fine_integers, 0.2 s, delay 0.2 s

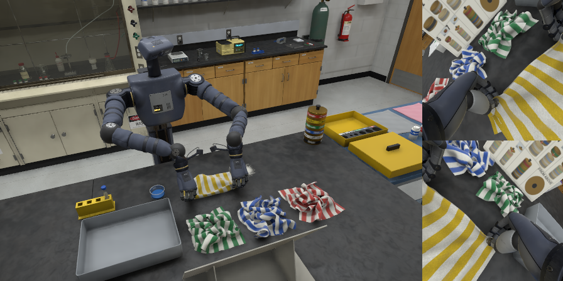R 643 -37 34, -15 -1 -99, 99 5 -15, 0, tips 16 42 124, 20 55 126, 4 53 125, -13 54 122, -29 55 110. L 664 176 34, -14 3 -99, -95 26 15, 0, tips 16 -38 124, 21 -55 126, 4 -53 125, -14 -56 123, -29 -57 110. Base. Camera 1549 -281 899, -79 31 -52, 40 92 -5
64273,-3693,3388,-20888,-22037,1690,0,1603,4157,12352,1977,5542,12632,367,5347,12493,-1342,5449,12242,-2859,5544,11000,66403,17638,3397,18464,-24183,-1767,31,1563,-3838,12358,2130,-5452,12614,370,-5285,12522,-1358,-5576,12252,-2901,-5681,11035,0,0,0

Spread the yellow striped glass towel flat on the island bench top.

64278,-3693,3386,-20882,-22038,1697,3194,1492,2376,12412,2114,7060,12473,368,7024,12520,-1295,7074,12188,-2772,7220,10952,66407,17625,3393,18458,-24182,-1766,3213,1533,-2392,12440,2121,-7030,12544,358,-7063,12533,-1259,-7014,12186,-2735,-7295,10883,-1,1,-1
